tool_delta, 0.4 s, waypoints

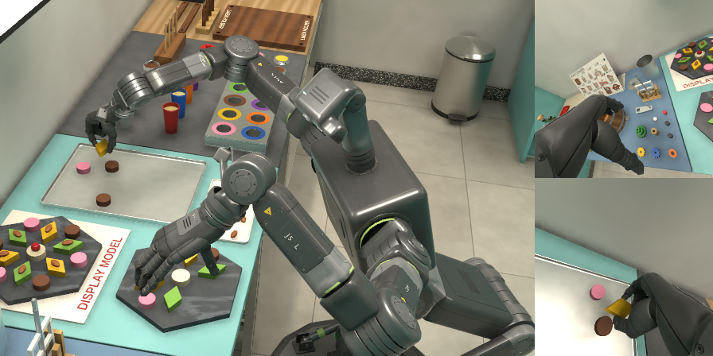R -347 1074 1544, 0 100 0, -86 0 51, 17, tips 15 24 124, 15 70 125, 6 43 71, -9 40 64, -21 39 57. L -82 839 851, 0 100 0, 97 0 26, 96, tips 15 12 123, 21 -106 124, 4 -106 125, -13 -107 122, -28 -104 102. Base. Camera 1139, 4 60 80, 100 -7 0

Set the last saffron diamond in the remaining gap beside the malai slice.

R545411496500500482485t500503499i500497499m500500498r499501497l500501498 L500500500500500500500 B500500500
